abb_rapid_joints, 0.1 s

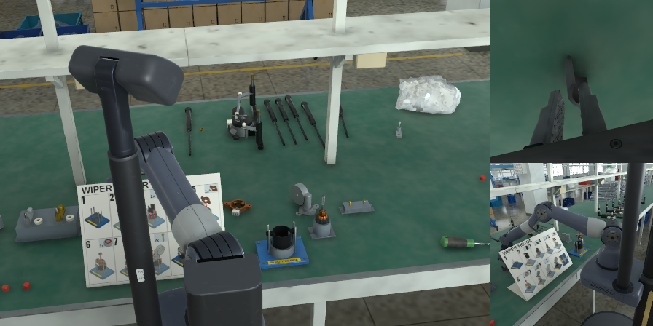R joints -22 77 39 -3 43 8, 730 258 52, 34 9 -93, -27 96 0, 19. Torso joints 571. Base. Camera -937 54 1200, 84 -11 -53, -14 -99 -2
MoveAbsJ [-21.8,77.3,38.7,-3.3,43.2,7.8], vmax, fine, tool0;
g_MoveTo 18.8;
Set_torso [571.2];
Set_base [0.0,0.0,0.0];

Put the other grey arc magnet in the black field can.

MoveAbsJ [-21.8,77.3,38.6,-3.3,43.3,7.8], vmax, fine, tool0;
g_MoveTo 0.0;
Set_base [0.1,0.2,0.0];
